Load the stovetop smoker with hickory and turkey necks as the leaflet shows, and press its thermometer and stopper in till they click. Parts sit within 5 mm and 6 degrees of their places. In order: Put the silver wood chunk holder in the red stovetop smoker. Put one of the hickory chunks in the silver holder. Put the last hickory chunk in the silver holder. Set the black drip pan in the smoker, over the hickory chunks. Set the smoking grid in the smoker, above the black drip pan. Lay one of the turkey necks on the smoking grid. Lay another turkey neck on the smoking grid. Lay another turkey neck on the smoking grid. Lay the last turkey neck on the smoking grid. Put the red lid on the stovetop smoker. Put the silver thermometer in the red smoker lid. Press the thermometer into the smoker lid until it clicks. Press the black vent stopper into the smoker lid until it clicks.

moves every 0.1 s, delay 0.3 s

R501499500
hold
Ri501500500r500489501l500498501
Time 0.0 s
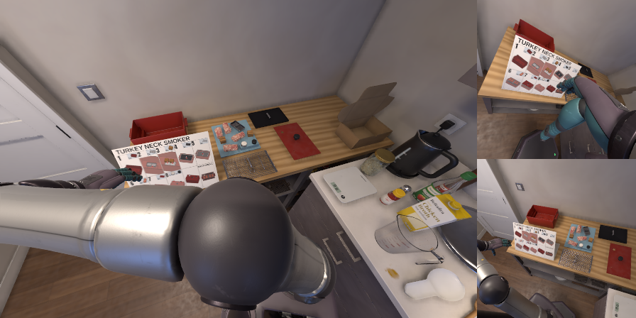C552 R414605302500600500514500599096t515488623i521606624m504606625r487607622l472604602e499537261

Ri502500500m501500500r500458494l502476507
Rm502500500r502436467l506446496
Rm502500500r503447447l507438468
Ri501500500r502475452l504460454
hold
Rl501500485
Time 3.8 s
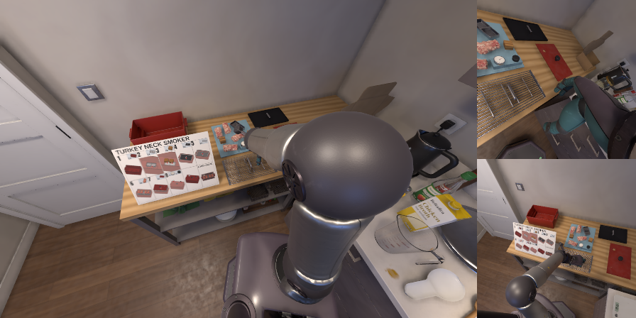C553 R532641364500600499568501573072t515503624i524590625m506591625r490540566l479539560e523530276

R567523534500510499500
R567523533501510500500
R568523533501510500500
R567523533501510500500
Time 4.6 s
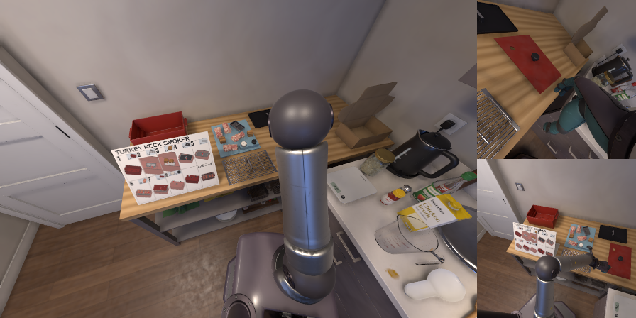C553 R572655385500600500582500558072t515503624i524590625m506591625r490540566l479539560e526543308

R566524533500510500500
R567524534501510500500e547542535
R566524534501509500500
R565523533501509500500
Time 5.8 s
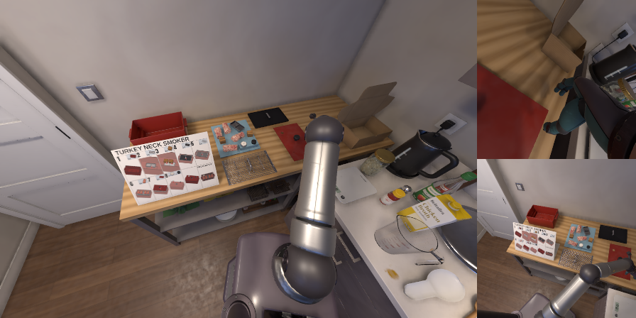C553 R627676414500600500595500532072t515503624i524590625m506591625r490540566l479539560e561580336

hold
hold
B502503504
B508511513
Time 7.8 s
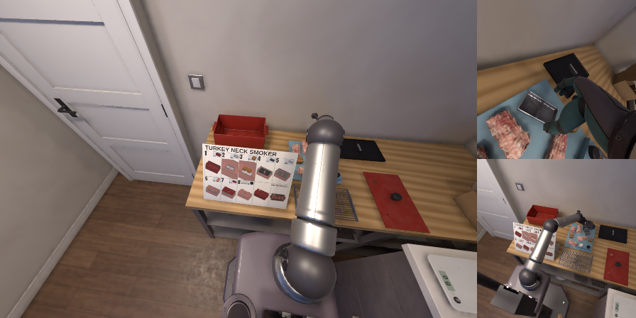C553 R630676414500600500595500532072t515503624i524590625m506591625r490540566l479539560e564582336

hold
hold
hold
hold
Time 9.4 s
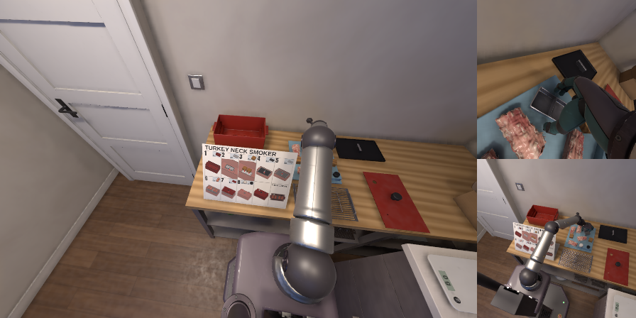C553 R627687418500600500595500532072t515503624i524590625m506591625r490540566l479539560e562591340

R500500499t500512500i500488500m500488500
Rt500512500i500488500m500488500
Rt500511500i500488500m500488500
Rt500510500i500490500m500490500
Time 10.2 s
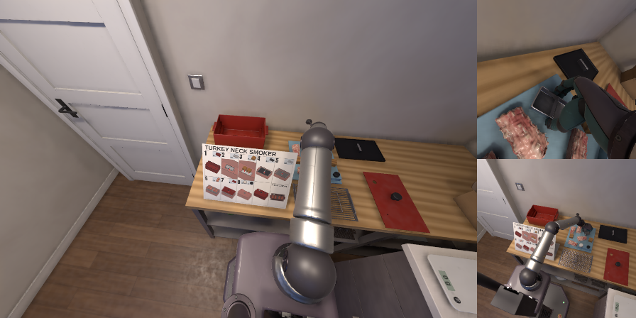C553 R627689418500600500595500532050t515512625i524577626m506577626r490540566l479539560e562593340

Rt502522496i499487498m500488497r500500497l501500497
Rm500487497
Rr500500497
Rr500501497l500500498
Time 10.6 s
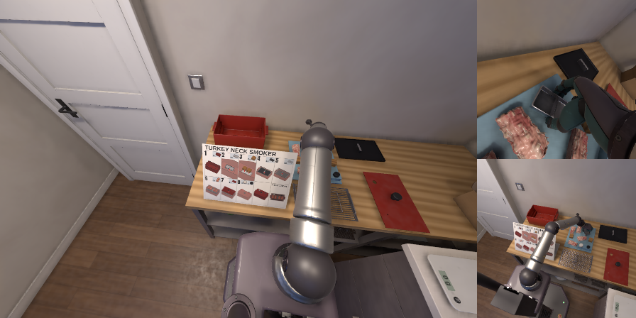C553 R627689418500600500595500532049t515515624i524579625m506579625r490540563l479539557e562593340

hold
Rr500501497l500501498
hold
hold
R500498498r500501499l500501499
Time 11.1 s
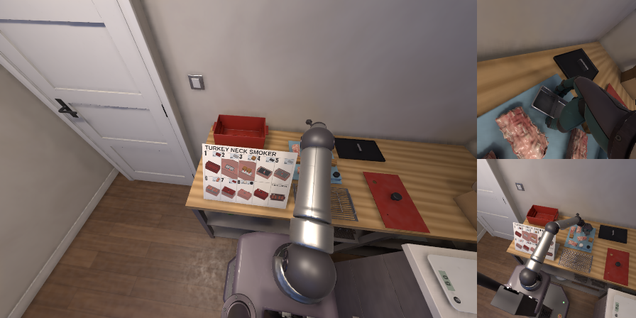C553 R627689418500600500595500532049t515515624i524578625m506578625r490540559l479539554e562593340

hold
hold
R500498498t501523496r499501499l500501499
hold
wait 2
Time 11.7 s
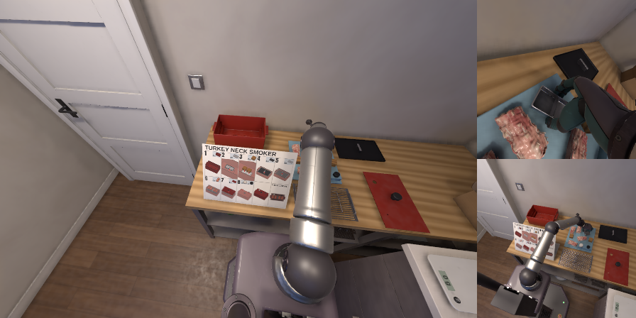C553 R627689417500600500595500532049t515514624i524578625m506578625r490542556l478541551e562592340

R498487499
R495475500
R481463503500496500500
R465459505500491500500
R448461509500486500500
R437465511500484500500
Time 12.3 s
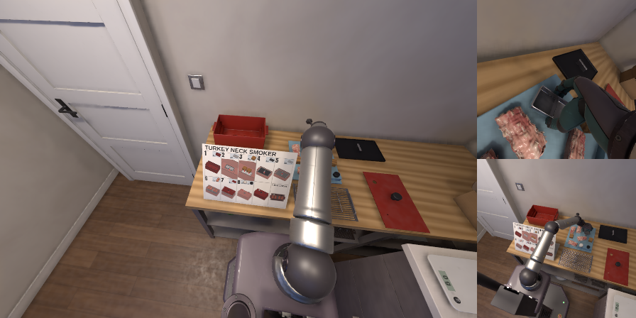C553 R626687417500600500595500532049t515514624i524578625m506578625r490542556l478542551e562590340

R432469512500482500500
R430471512500482500500
R429472512500481500500
R429473512500481500500
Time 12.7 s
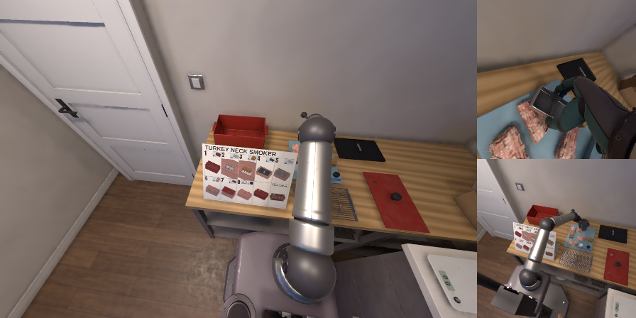C553 R614675420500600500591500542049t515514624i524578625m506578625r490542556l478542551e555579337

R429473513500481500500
R429472513500482501500e482481488
R429472513500482501500e484483489
R429473512500482500500e486485490
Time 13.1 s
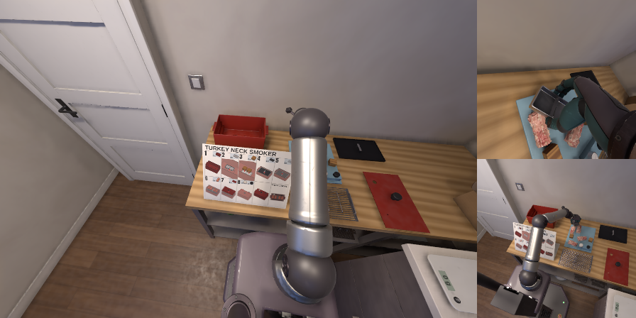C553 R593667424500600500581500559049t515514624i524578625m506578625r490542556l478542551e546570334

R428475512500481500500e485488492
R428479513500481500500
R427485513500480501500
R426491513500480501500
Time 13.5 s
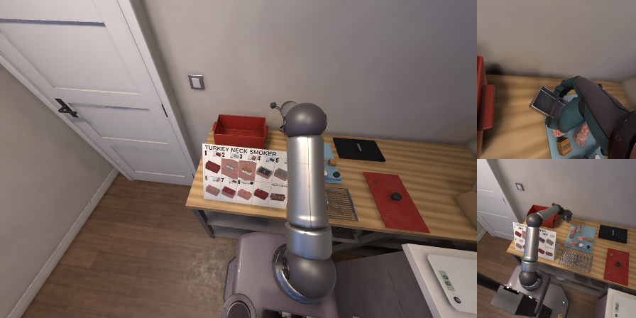C553 R571659429500600500568500573049t515514624i524578625m506578625r490542556l478542551e540564330

R425495513500480501500
R425498513500480500500
R426500513500480500500
R426502513500480500500
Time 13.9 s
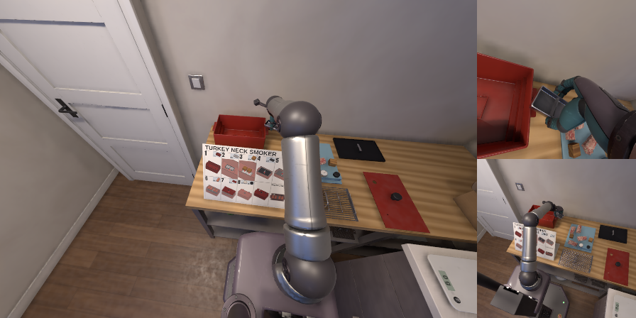C553 R549654433500600500552500586049t515514624i524578625m506578625r490542556l478542551e535562329

R428504513501481500500
R432504512501482501500
R442504510501485501500
R455503507500488501500
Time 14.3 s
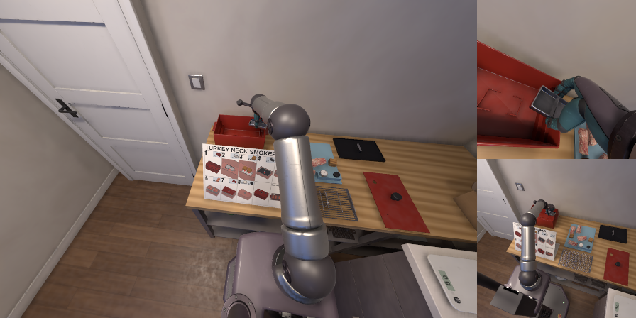C553 R526654438500600499533501595049t515514624i524578625m506578625r490542556l478542551e530565330

R473502504
hold
R495499500
hold
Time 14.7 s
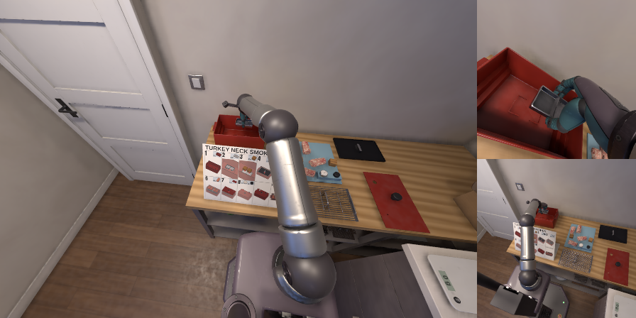C553 R507656442500600500516500599049t515514624i524578625m506578625r490542556l478542551e526571333

hold
hold
hold
hold
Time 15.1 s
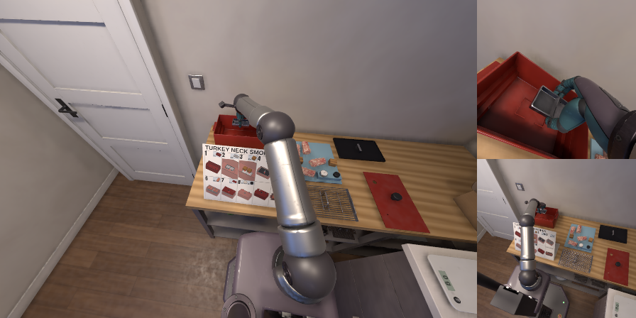C553 R503656442500600499513501599049t515514624i524578625m506578625r490542556l478542551e525573334

hold
R502498499
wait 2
R501509500501499500500
R500520502502498500500
R499534502
R500541502
R500546500
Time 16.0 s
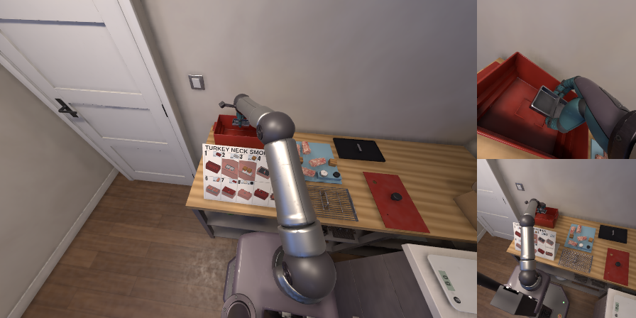C553 R504657443500600500512500599049t515514624i524578625m506578625r490542556l478542551e525573334

R501548499
R501548498
R501547498
R501542499
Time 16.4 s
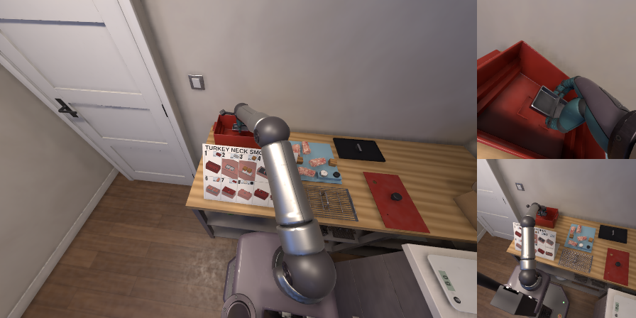C553 R503670444500600501511499599049t515514624i524578625m506578625r490542556l478542551e524579337

R501536498
R501526499
R501518498
hold
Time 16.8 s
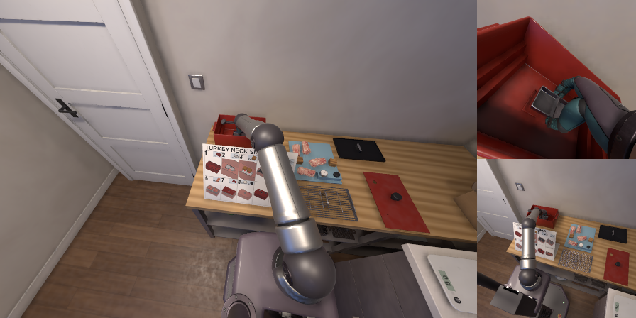C553 R503684443500600501511499599049t515514624i524578625m506578625r490542556l478542551e522588339

hold
hold
hold
hold
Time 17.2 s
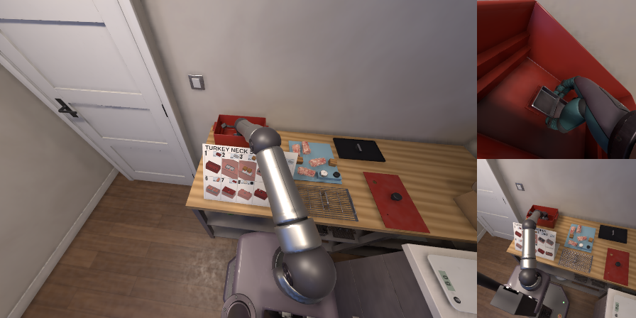C553 R503690443500600501511499599049t515514624i524578625m506578625r490542556l478542551e521593340

hold
Rt501517497i500491499m499491498r500501500
Rt500506500i500497500m500497500
Rt500499500i500501500m500501500r500499500
R501499499t500497500i500503500m500503500r500499500
Rt500495500i500505500m500505500
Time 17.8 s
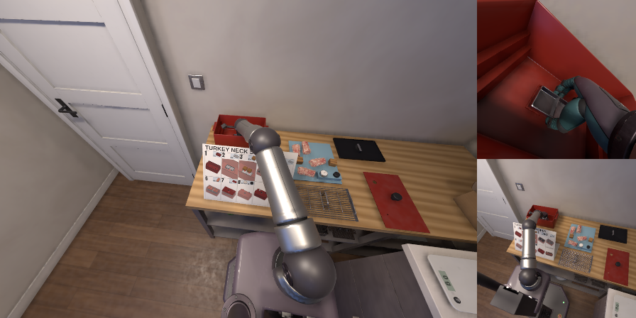C553 R503690443500600501511499599049t515514624i524578625m506578625r490542556l478542551e521593340

Rt500492500i500507500m500507500r500499504l500498504
R501499499t500495500i500505500l500499503
Rm500503500r500499508l501498506
R501497498l501500503
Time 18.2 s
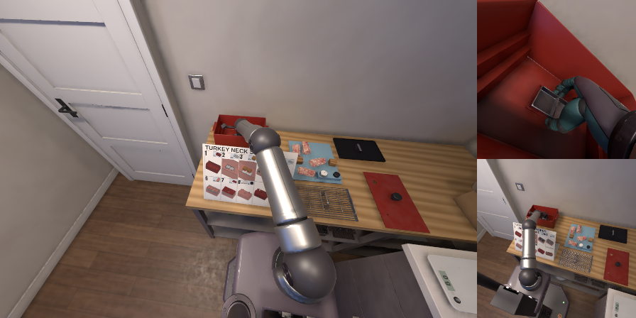C553 R503690443500600501511499599055t515512624i524581625m506581626r490542556l478542551e521593341

R501488498l500500503
R504475497500498500500t500505500i500496500m500496500r500500503l500499503
R510459494500495500500t500506500i499497500m500497499r500500501e519468494
R518447491500491500500t500504500i500496500m500496500r500500501l501499502e532456490
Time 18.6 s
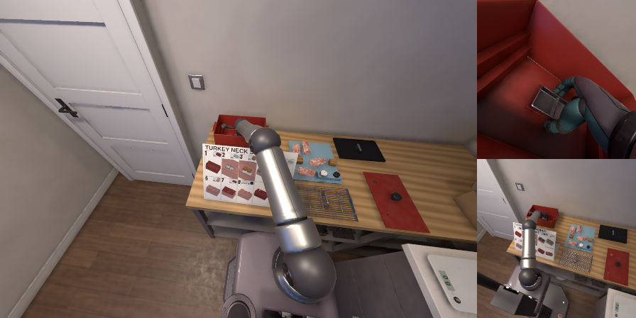C553 R503690443500600501511499599065t515507624i524586625m506587626r490540563l478540556e521593341

R526441486500488500500t500507500i500496500m500496499l501500500e543450488
R531440483500485500500t499500500i500499500m500499500l501500500
R536445480500482500500t500499500
R540451478500479500500
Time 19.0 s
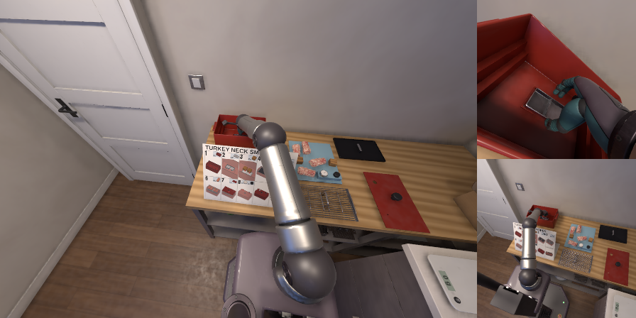C553 R505681442500600501507499600057t515511625i524583625m506584625r490540566l478539559e525585339

R544461476500477500500
R547469475500476500500
R550477474500475501500
R551483473500474501500
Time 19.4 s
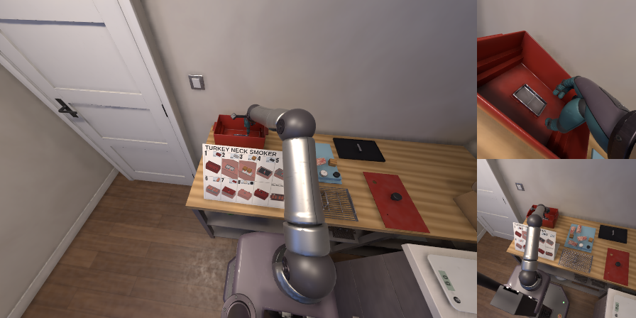C553 R515664437500600501490499600055t515512625i524582625m506582625r490540566l479539559e541570334

R553488473500473501500
R553493472500473500500
R553497472500473500500
R553502472500473500500
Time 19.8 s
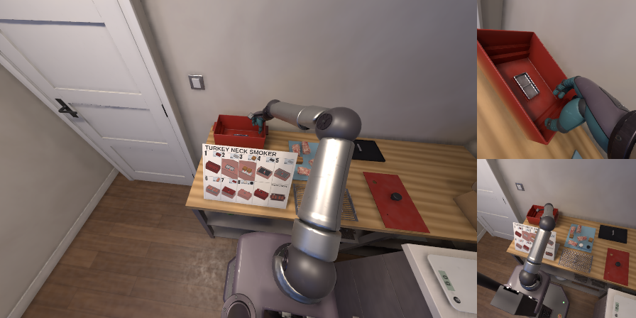C553 R529657430500600501465499594056t515511625i524582625m506582625r490540566l479539559e565566328

R552507472500474501500
R552512473500474501500
R551517473500474501500
R551519473500474500500e535539487
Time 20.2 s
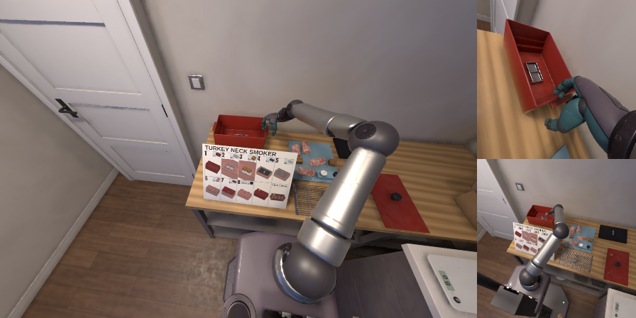C553 R545655422500600501441500580056t515511625i524582625m506582625r490540566l479539559e585572321

R550520473500474500500
R550520473500474500500
R550520473500474500500
R550520473500475500500
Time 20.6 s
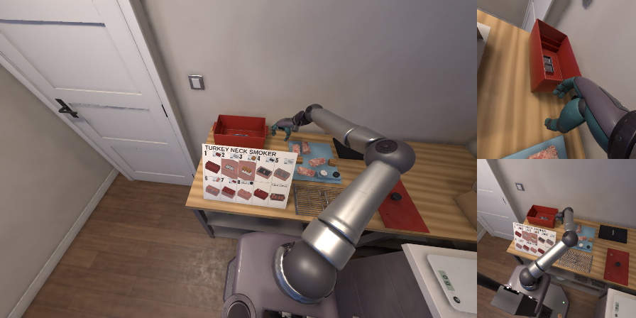C553 R560660414499600500421499561056t515511625i524582625m506582625r490540566l479539559e599583316

R548520474500476500500
R545519475500477499500
R538516479500480499500
R530512483499484499500
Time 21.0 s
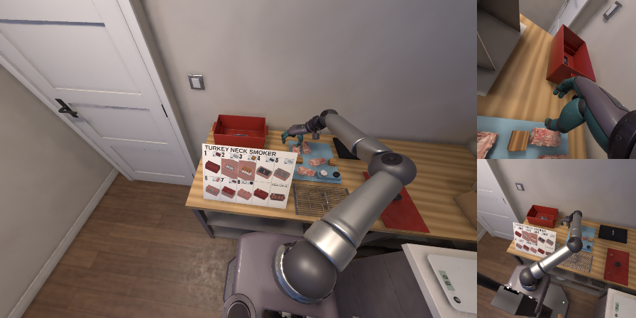C553 R575666406499600501407499538056t515511625i524582625m506582625r490540566l479539559e606593313

R519507489499490500500
hold
hold
hold
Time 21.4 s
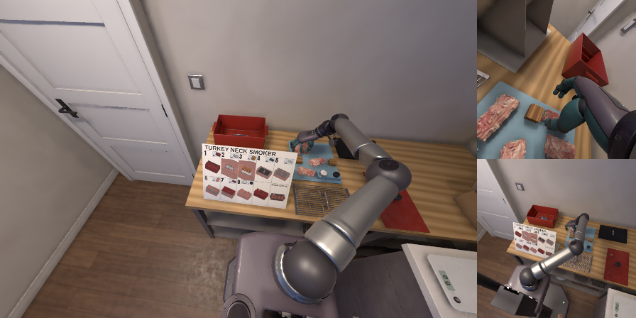C553 R588671399500600501401499517056t515511625i524582625m506582625r490540566l479539559e607599313

hold
hold
hold
R499500499
R498500499
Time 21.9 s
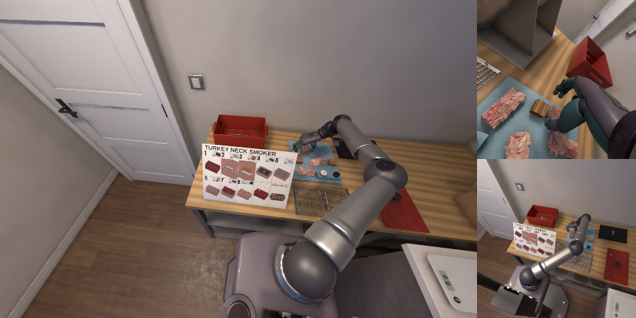C553 R591672398499600500401499512056t515511625i524582625m506582625r490540566l479539559e607601313

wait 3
R499499499
hold
hold
R498505494501499499500
R498513489
R498523488
R499530491
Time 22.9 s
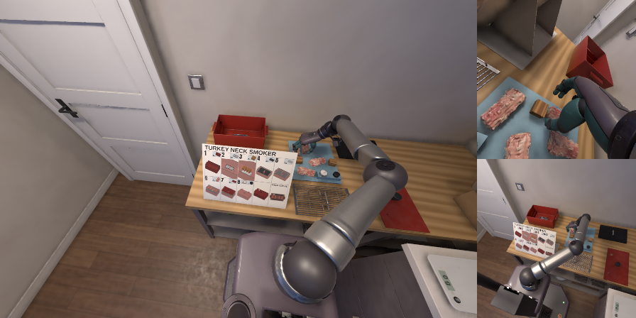C553 R590673398499600500401499512056t515511625i524582625m506582625r490540566l479539559e607601313

R499532496
R499530498e500520505
R499520499e500515503
R499512499e500511502
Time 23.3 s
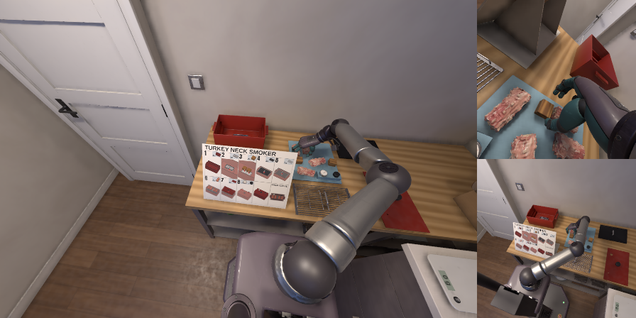C553 R590678395500600500401500511056t515511625i524582625m506582625r490540566l479539559e609602312

hold
Rt500506500i500494500m500494500
Rt500512500i500488500m500488500
Ri500488500m500488500
